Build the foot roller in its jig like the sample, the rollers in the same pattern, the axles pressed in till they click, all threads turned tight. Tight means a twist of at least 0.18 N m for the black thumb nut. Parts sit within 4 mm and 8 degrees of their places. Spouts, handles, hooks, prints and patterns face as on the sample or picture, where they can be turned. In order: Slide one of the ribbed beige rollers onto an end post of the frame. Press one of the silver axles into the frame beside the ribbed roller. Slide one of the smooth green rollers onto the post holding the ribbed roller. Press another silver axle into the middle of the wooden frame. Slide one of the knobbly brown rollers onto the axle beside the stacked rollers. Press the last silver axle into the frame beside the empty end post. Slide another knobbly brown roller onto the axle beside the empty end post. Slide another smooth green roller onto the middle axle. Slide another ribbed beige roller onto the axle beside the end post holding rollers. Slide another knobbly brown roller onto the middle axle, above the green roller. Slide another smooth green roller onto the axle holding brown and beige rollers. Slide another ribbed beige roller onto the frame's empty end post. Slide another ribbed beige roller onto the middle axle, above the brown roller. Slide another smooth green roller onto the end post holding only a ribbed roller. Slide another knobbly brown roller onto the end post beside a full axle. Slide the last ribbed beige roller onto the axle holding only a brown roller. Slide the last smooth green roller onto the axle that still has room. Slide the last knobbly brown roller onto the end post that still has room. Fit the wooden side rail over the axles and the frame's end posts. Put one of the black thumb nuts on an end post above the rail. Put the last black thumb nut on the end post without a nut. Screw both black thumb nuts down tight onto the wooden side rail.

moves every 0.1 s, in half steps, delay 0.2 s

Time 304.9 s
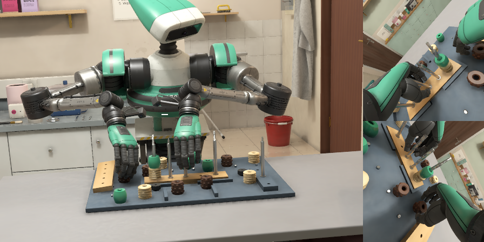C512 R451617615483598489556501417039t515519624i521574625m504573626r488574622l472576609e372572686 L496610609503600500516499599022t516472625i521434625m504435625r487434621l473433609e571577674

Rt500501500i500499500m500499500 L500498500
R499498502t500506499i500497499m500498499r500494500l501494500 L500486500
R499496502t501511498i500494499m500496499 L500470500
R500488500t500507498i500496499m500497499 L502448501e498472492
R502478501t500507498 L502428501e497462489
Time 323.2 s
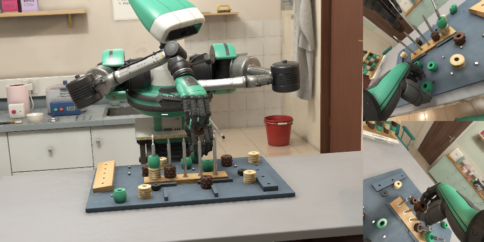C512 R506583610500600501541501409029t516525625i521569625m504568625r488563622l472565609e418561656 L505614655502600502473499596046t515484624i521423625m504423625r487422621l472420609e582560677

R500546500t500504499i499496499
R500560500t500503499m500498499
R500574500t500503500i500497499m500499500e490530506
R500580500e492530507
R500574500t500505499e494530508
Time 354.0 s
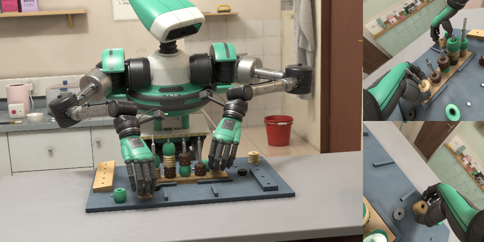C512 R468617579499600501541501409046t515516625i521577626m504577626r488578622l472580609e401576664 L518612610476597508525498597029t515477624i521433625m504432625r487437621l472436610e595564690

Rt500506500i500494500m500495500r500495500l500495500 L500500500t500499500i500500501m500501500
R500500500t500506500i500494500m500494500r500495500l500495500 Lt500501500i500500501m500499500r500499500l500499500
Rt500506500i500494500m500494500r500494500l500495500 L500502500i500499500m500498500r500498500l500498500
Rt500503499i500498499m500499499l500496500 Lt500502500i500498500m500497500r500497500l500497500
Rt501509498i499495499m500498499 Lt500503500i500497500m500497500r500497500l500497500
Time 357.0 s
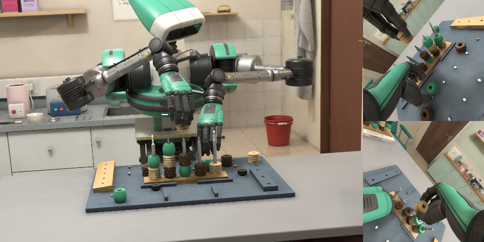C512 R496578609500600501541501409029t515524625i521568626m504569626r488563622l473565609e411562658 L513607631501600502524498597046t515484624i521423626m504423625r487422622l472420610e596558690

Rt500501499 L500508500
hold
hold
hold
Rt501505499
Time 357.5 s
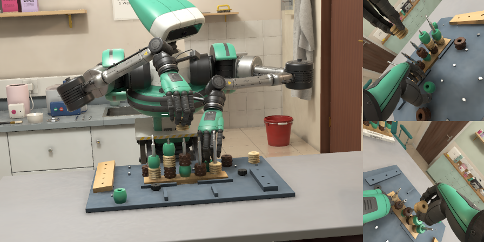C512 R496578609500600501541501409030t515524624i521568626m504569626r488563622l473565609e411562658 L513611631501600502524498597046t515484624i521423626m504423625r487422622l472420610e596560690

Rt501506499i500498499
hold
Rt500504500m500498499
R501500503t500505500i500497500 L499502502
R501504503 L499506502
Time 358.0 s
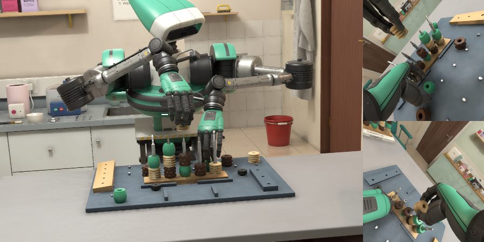C512 R495578609500600501540501409028t515525624i521568625m504569626r488563622l473565609e411562658 L513611631501600502524498597046t515484624i521423626m504423625r487422622l472420610e596560690

R501512503t501504499 L497510501e499496497
R501524503i500498499 L498516499
R501534503 L498520499
R502538501t500503499 L500516500
R502538501t499502500i500499500 L500510500
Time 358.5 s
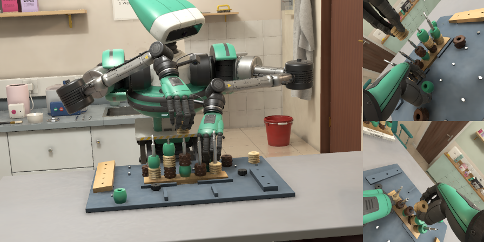C512 R496582609499600501540501409028t516525624i521568625m504569625r488563622l473565609e410564658 L513614631501600502524498597046t515484624i521423626m504423625r487422622l472420610e596560690

R501542503t500504499i500498500e490514506
R501544503 L499502502
R500534500
R500522500
R500512500
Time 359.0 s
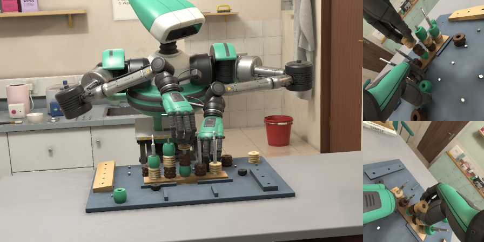C512 R496594610499600501540501409028t515525624i522568625m504569625r488563622l473565609e408568659 L513616631501600502524498597046t515484624i521423626m504423625r487422622l472420610e596561689

hold
L500498500
hold
Rt500503500 Lt500496500i500503500m500503500r500503500l500501500
Rt500501500i500499500m500499500 L500500500t500494500i500506500m500505500r500505500l500507500
R500500500t500499500i500501500m500501500r500501500l500501500 Lt500494500i500506500m500505500r500505500l500509500
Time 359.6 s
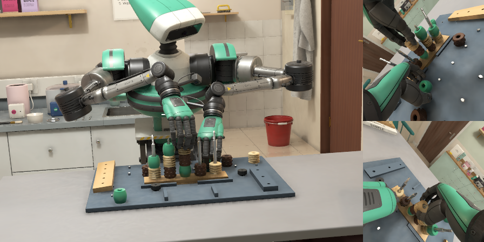C512 R496596610500600501541501409028t515525624i522568625m504569625r488563622l473565609e408570660 L513616631501600502524498597046t515484624i521423626m504423625r487422622l472420610e596561689

Rt500499500i500502500m500502500r500502500l500502500 Lt500495500i500506500m500505500r500505500l500503500
Rt500498500i500502500m500502500r500503500l500503500 Lt500496500m500504500r500504500l500503500
Rt500498500i500503500m500503500r500503500l500503500 Lt500496499i500503499m500501500r500503500
R499498502t500494500i500507500m500505500r500507500l500507500 Lt500491498i500506498m500502499r500506500l500506499
R499488502500498500500t500494500i500507500m500506500r500512500l500512500 Lt501485496i500509498m500504499
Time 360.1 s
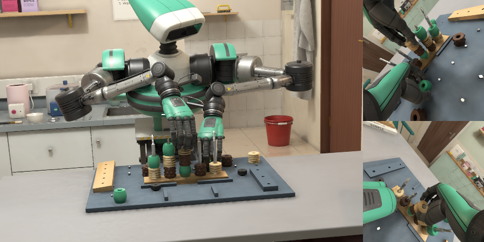C512 R496596610500600501541501409032t515523624i522570625m504571625r488565622l473568609e408570660 L513616631501600502524498597032t515477625i521431626m504430625r487430622l472428610e596561689

R498476504500496500500m500504500 L500496500t501484496m500504499
R492468507500488500500 L500488500i499510498m500505499l500502500
R484464509500482500500 L500478500m500506498r500501500
R476468512500474500500i499500500 L500458500
R471476516500466500500 L501438498t501486497
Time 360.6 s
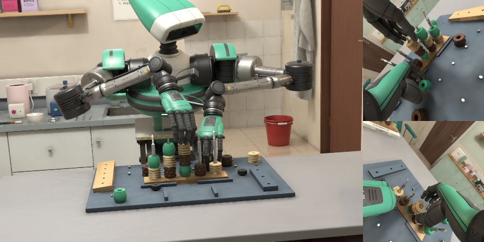C512 R495591611500600501546501411045t515517624i522577626m504577625r488578622l473580609e407569660 L513615631501600502524498597029t515474624i521431625m504430625r487436622l472434609e596561689

R470486518500462500500 L502418492t501488497i500509498m500504499
R467494519502462501500 L503408486t501489498i500508498
R467500519503462499500 L504404475t501490498i500507498e490456493
R468500517501462498500 L505408464t501491498m500503499
R468502517500462500500 L507420452499500497500t501492498i499505499
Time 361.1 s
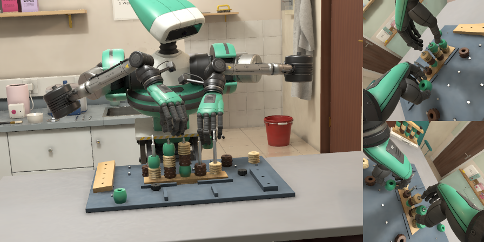C512 R487586615499600501572501431046t515517624i521577626m504577625r488578622l473580609e398569663 L514595628501600502524498597029t515475624i521432625m504431625r487436622l472434609e595555689

R467504519500462500500 L512438443t501493499
R468508517500460500500 L513458441500500500500
R468514517502460501500 L510476447t501492499i500506499
R470524518502462501500 L508492464
R467534519500462500500 L505500478t500493498i500505499m501502499
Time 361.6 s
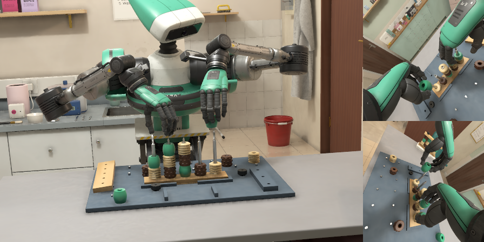C512 R478588620500600500592500462046t515517624i521577626m504577625r488578622l473580609e390571668 L517578614501600502525498597029t515476624i521432625m504431625r487436622l472434609e590547685

R467550519500462500500e478518520 L503502490t500495499i500504499m501501500
R469564515502464501500e482520520 Lt500496499i500503499
R475572514502470501500e488524518 Lt500495499
R480568512500474500500e491522518 Lt500494499i499504499m500502499
R486554509500482500500 Lt501492498i499505499m500503499
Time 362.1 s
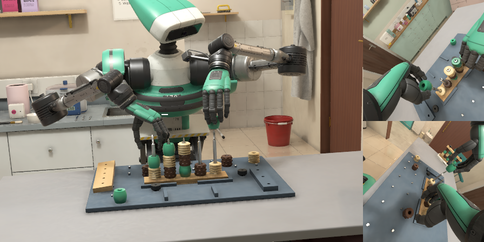C512 R469601624500600501600500495046t515517624i521577626m504577625r488578622l473580609e385576673 L518578610501600502525498597030t515476624i521431625m504430625r487436622l472434609e589547683

R493532505500490500500 Lt501491498i499506499
R496516503 Lt501490498m500503499
Lt501489498i500507499m500504499
hold
Lt500491498
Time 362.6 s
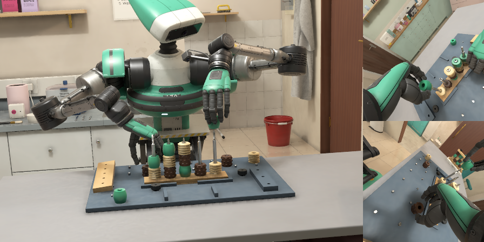C512 R467612626500600501600500507046t515517624i521577626m504577625r488578622l473580609e384580677 L518578610501600502524498597029t515475624i521431626m504431625r487436622l472434609e589547683

Lt500493498i500505498m500502499
Lt500495499i500504499
Lt500496499
Lt501493499i499505499m500503499
Lt501488497i499508498m500504499
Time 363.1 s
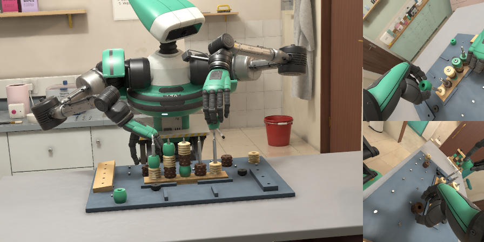C512 R467611626500600501600500507046t515517624i521577626m504577625r488578622l473580609e384580677 L518578610501600502524498597030t515476624i521431625m504430625r487436622l472434609e589547683

R502504501 L497504501
R502510501 L496512503r500501500l500501500
R502518501 L498526504t501489498
R500522500 L501534503
R500518500 L502538501e505510503
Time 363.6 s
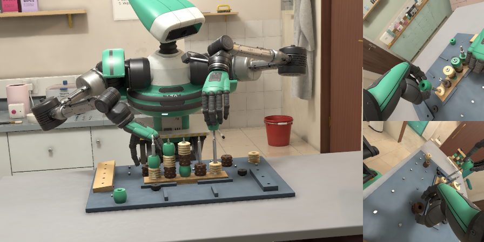C512 R467613626500600501600500507046t515517624i521577626m504577625r488578622l473580609e384580677 L517580610501600501525498597029t515475624i521432625m504431625r487437622l472435609e589548683

R500510500 L500536500t500490498i500507499e504510502
L500542500t500491498i500506499e505514503
L500548500t500492499e505518503
L502560501t500494499i500505499m500502500e505524503
L500562500t500495499i500504499e506524506
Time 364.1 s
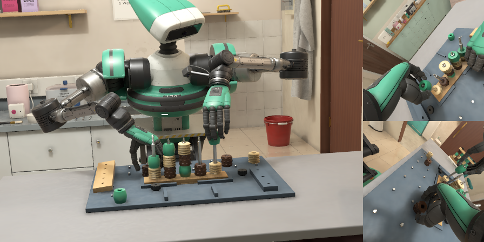C512 R467616626500600501600500507046t515517624i521577626m504577625r488578622l473580609e384582677 L517591610501600502524498597029t515475624i521432626m504431625r487437622l472435609e590551684

R500500500 L500548500t500496499i500503499e502518501
L499528502t501497499m501501499e502510501
Li500502500
L500500500t501495499
Lt501491499i500505499m500503500
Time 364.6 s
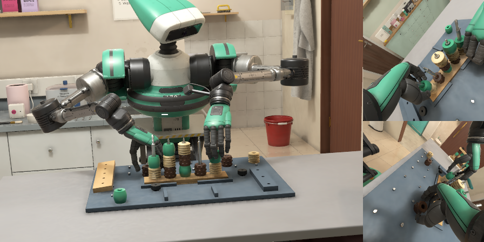C512 R467617626500600501600500507046t515517624i521577626m504577625r488578622l473580609e384582677 L518604610502600502524498597030t515476624i521432625m504431625r487437622l472435609e591556684

Lt501487497i499508498m500504499
Rt500503500i500497500m500497500r500497500l500497500 Lt501491498i499506498m500503499
Rt500505500i500495500m500495500r500495500l500495500 L500500500t500498500i500502500m500501500
R500500500t500505500i500495500m500495500r500494500l500495500 Lt500501500i500499500m500499500r500499500l500499500
Rt500504500i500495500m500495500r500494500l500495500 Lt500502500i500498500m500498500r500498500l500498500
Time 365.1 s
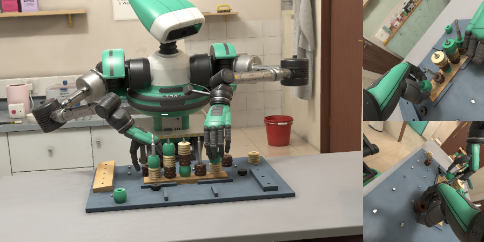C512 R467617626500600501600500507042t515518624i521575626m504576625r488576622l472578609e384582677 L518604610502600502524498597029t515475624i521432625m504431625r487437622l472435609e591556684

Rt500504500i500496500m500495500l500496500 L500500500t500502500i500498500m500497500r500497500l500497500
Rt500504500m500497500l500497500 Lt500503500i500497500m500497500r500497500l500497500
Rt500504499i500497499r500495500l500494500 L500498500t500506500i500493500m500494500r500493500l500493500
R499486502t501509498i500494499m500498499 L499486502i500493500r500488500l500488500
R499470502t501511498i500493499 L499470502i500496500
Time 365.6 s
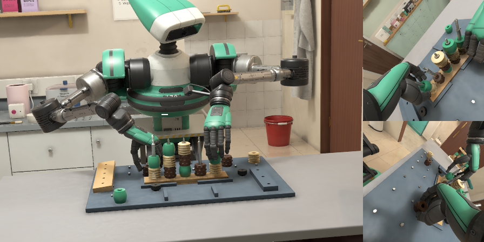C512 R467617626500600501600500507031t515523624i521570626m504569626r488569622l472571609e384582677 L518604610502600502524498597037t515479624i521428626m504427625r487434622l472432609e591557684

R500444500m500497499 L501446503
R502422501500502500500t501511498i500492498m500496499r500498500l500498500 L504426505
R504406497500510500500t500509498m500495499r500497500l500497500 L512418516
R504400493500518500500t500507499i500494499m500497500e505460482 L523422528e518468521
R506410489500526500500t500505499i500496499e504460484 L540446544e535478541
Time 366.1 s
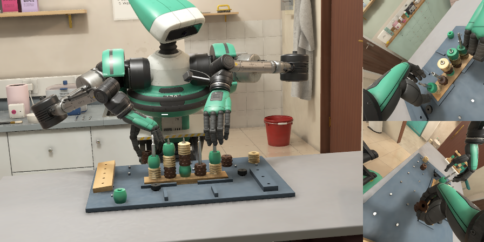C512 R467603626500600501600500505028t515525624i521568625m504568625r488564622l472566609e384579675 L518591611501600501524498597046t515484624i521423626m504423625r487422622l472420609e591553684

R506428485500532500500t500504499i499497499m500498499e505466487 L555476559
R508448481500536500500t500504499 L565510569
R509464480500538500500t500504499 L571530572
R509474480500538500500t500503500i500498500m500499500 L570544573
R506476480500538500500 L568548572
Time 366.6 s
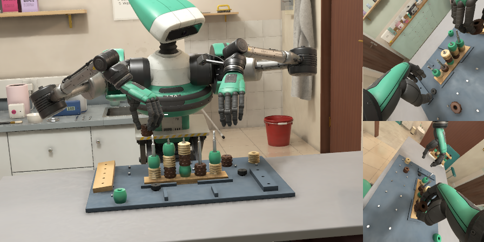C512 R469583621500600501597500477029t515524624i521568625m504568625r488562622l472564609e385569671 L531583626501600501524499597046t515484624i521423626m504423625r487422622l472420609e601550697

R506480480500538500500t501505499m500498500 L564550568
R506482480498538499500t501504499 L557552560
R506488480498540499500t500503499m500499499 L544556546
R509492480499540502500 L529558531
R509496480499538502500t500502500 L515556515
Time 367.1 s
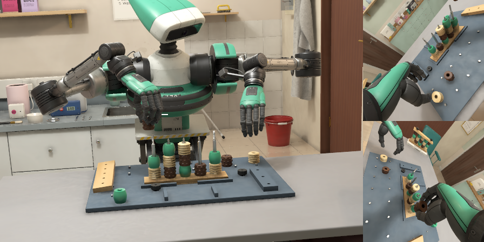C512 R471578616500600501583500444029t515524624i521568626m504568626r488562622l472564609e387566670 L548597644501600501524499597046t515484624i521423626m504423625r487422622l472420609e612555725

R507500479500538500500 L504552505
R506500480500538500500t500504499m500498500 L500536500
R506500480500538500500t500504499 L500520500
R505502482500532500500m500499500e511488492 L500510500
R505504487500526500500t500503500
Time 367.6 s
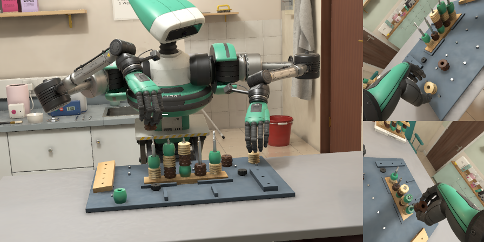C512 R473577610500600501557501418029t515524624i521568626m504568625r488562622l472564609e390564667 L551610647502600502525498597046t515484624i521423626m504423625r487422622l472420609e613557732

R504504493497518501500
R502504496497510501500t500502500i500499500
R501502498500504500500
hold
hold
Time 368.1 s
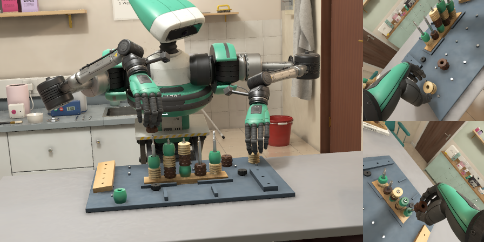C512 R474578607500600501541501409030t515523625i521568626m504568625r488562622l472564609e393562665 L551611647502600502524498597046t515484624i521423626m504423625r487422622l472420609e613557732

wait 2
R499506502 L501504503
R499514502 L501510503
R501526503 L499518502
R502536501 L499522502
R500540500 L499518502
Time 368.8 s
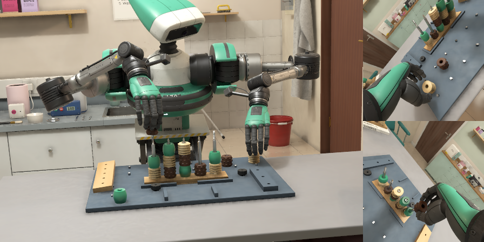C512 R474581607500600501541501409030t515523625i521568626m504568625r488562622l472564609e393563666 L551612647502600502524498597046t515484624i521423626m504423625r487422622l472420609e613558733

R498538499 L500510500499500502500
R498540499 L500504500
R499542502 L500500500500500500500
R500534500 L500500500
R500522500
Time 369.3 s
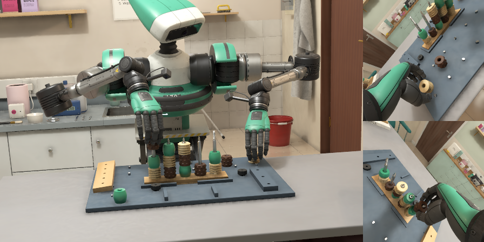C512 R474592608500600501541501409030t515523625i521568626m504568625r488562622l472564609e391567667 L551616647501600501525498597046t515484624i521423626m504423625r487422622l472420609e613558733

R500510500
hold
hold
Rt500501500 Lt500496500i500504500m500503500r500503500l500504500
R500500500i500499500m500499500 L500500500t500494500i500506500m500505500r500505500l500506500
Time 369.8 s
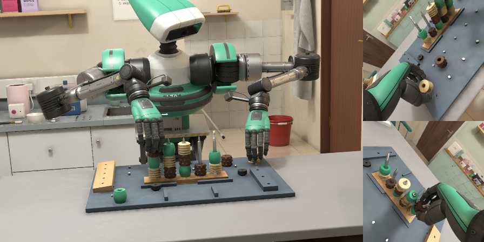C512 R474596608500600501541501409030t515523625i521568626m504568625r488562622l472564609e390570668 L551616647501600501525498597046t515484624i521423626m504423625r487422622l472420609e613558732

Rt500499500i500501500m500501500r500501500l500501500 Li500506500m500505500r500505500l500506500
Rt500499500i500502500m500502500r500502500l500502500 Lt500496500i500506500m500505500r500505500l500505500
Rt500498500i500503500m500503500r500503500l500503500 L499500502t500496500m500505500r500504500
Rt500497500i500503500m500503500r500503500l500503500 Li500503499m500501499r500503500
R500488500t500494500i500507500m500506500r500510500l500511500 L496490498t501490498i500506498m500502499r500506500l500505500
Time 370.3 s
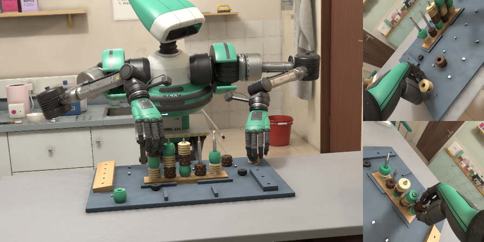C512 R474596608500600501541501409032t515522625i521569626m504569625r488563622l472565609e390570668 L551616647501600501525498597033t515478624i521431626m504429625r487429622l472428609e613558732

R498474499i500507500m500506500r500512500l500513500 L490476493t501484496i500509498m500503499
R495460493r500510500 L476460481t501484496
R488456484 L462448469t501485496i499511498m500505499r500502500l500502500
R480464469 L448442457i499512497r500502500l500502500e484490419
R472482455 L437436448t502488497i499511497
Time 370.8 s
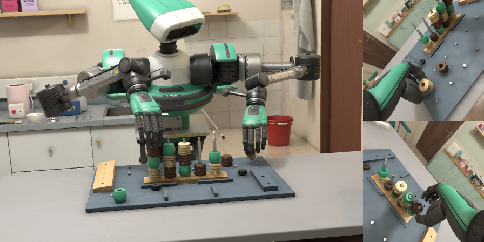C512 R473590606500600501541501409046t515516625i521578626m504577626r488577622l472579609e391568667 L547610644501600501524498597028t515474624i522431626m504430625r487435622l472433609e613558729

R462512444i500499500e497496501 L433432444t501490498i500509498m500504499
R457538436 L431434443t501492498i500507498m500503499
R454554433 L431434443t501493499i500506499m500502500
R457560432 L429434442t501495499i499505499m500501500
R458562435 L429440442498500499500e435468418
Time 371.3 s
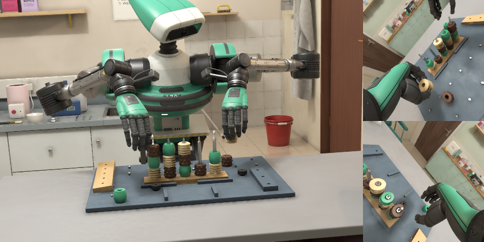C512 R464592592500600501541501409046t515516625i521577626m504577626r488577622l472579609e391566667 L530592629501600502525498597029t515475624i522432626m504431625r487437622l472435609e605554704

R459562437 L429448442t500496499i499504499e434466429
R465554447 L433460446t500497499
R474544459 L441472453t500497500
R484530475 L459488467t501495499
R493518487 L475496480t501491499i500506499
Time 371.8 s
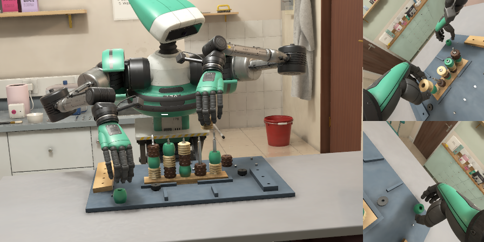C512 R453608576500600502541502409046t515516625i521577626m504577626r488577622l472579609e395571666 L511579613501600502525498597030t515476624i521432626m504431625r487437622l472435609e588547683

L490498490t501492498i500505499
R500502500 L497498496t500493499m500502499
Lt500495499i500505499
Lt500496499i500504499
Lm501501500
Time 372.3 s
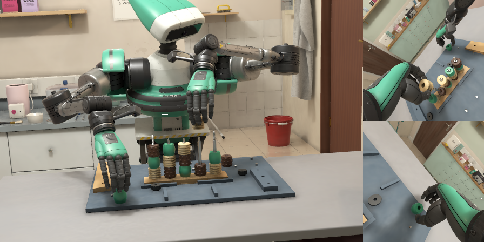C512 R452612573500600501541501409046t515516625i521577626m504577626r488577622l472579609e396573665 L507578609501600501525498597029t515476624i521432626m504431625r487437622l472435609e581546678

Lt500496500
Lt501493499i500505499
Lt501491498m500502499
L500500500t501494499
R500504500 L499506502t500496499i499504499m500501499
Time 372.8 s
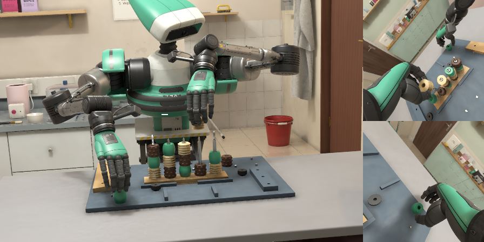C512 R452612573500600501541501409046t515516625i521577626m504577626r488577622l472579609e396573665 L507578609501600501525499597030t515476624i521432626m505431625r487437622l472435609e582546678

R500510500 L501512503m500501500
R499518502 L501522503
R501522503 L501532503t501492499i500505499m500502500
R500518500 L502538501t501491498i500506499
R500510500 L500538500m500502499
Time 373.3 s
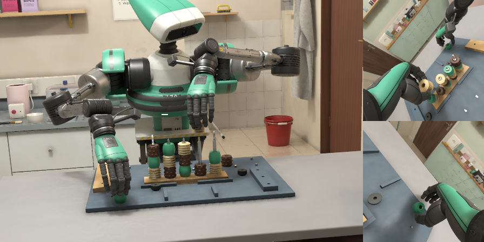C512 R452615573499600501541501409046t515516625i521577626m504577626r488577622l472579609e396574666 L507582609501600501525498597030t515476624i521432625m504431625r487437622l472435609e582547678

L500542500t501493499i500505499e505510503
L500550500t501495499
L502560501i499504499
L502566501t501495499
L500552500m500501500
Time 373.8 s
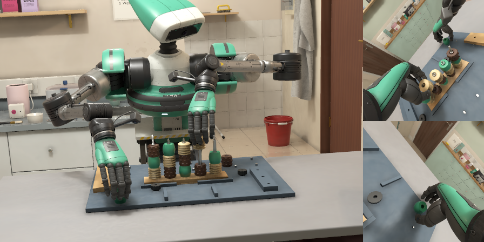C512 R452617573499600501541501409046t515516625i521577626m504577626r488577622l472579609e396575666 L507594609502600501525499597029t515476624i521432626m504432625r487437622l472435609e583551678

L500530500t501493499i500505499
L499510502t500492499m500502500
L499502502m500502499
Lt500494499
Lt500495499i500504499
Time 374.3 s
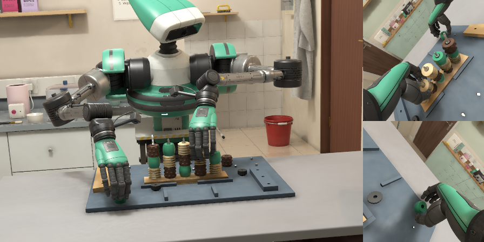C512 R452617573500600501541501409046t515516625i521577626m504577626r488577622l472579609e396575666 L507604609502600501525498597029t515476624i521432626m504432625r487437622l472435609e584557678

Rt500504500i500496500m500497500r500496500l500497500 Lt500497500i500503500m500501500
R500502500t500506500i500494500m500495500r500494500l500495500 L500500500t500499500i500501500
Ri500494500m500495500l500495500 Lt500500499i500499500m500499500r500499500l500499500
Rt500505500i500495500m500494500r500495500l500495500 Lt500501500m500498500r500498500l500498500
Rt500501500m500499500l500496500 Lt500501500i500498500m500498500r500497500l500497500
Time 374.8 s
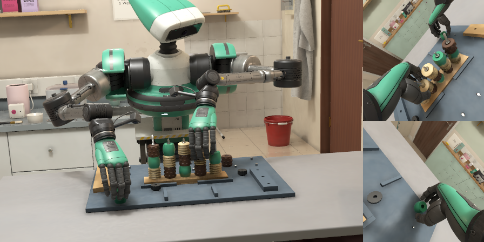C512 R452617573500600501541501409038t515520625i521572626m504573626r488573622l472576609e396575666 L507604609502600501525499597031t515477625i521432626m504431625r487437622l472435609e584557678

Rt500507499i500495499m500498500 Lt500502500i500497500m500497500r500497500l500497500
R502498501t501513497i500493498m500498499r500494500l500494500 Lt500505500i500493500m500494500r500493500l500493500
R504490505t501510498 L499488502t500506500i500493500m500494500r500488500l500488500
R510480507t501506499m500498499r500495499l501495500 L499474502
R523466517 L501454503
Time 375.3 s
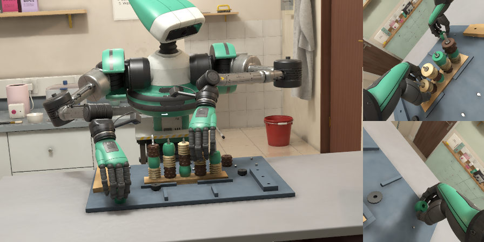C512 R452617573499600501541501409028t515525624i521568625m504569625r488566622l472568609e396575666 L507604609502600501525498597040t515481624i521425626m504426625r487430622l472428609e584557678

R538458527t501507499i499493499m500498500 L503438504e503468504
R554450535l500499500 L510428515
R567446545e507478490 L519428528
R573446550t501506499i500495499 L531446544
R576444549t501505499i500496499 L540468557
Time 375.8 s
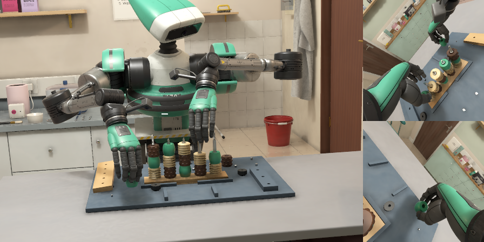C512 R462607580500600501541501409028t515525624i521568626m504569625r488563621l473565609e396573665 L508589611501600501525499597046t515484624i521422626m504423625r487422622l472420609e584551679

R577446550t501504499 L545498565
R577446552t500503499i500497499m501500499 L547526566
R575446551 L544550562
R576448549t500503499 L541566556
R576450549t500504499m500499500e544470481 L536576551
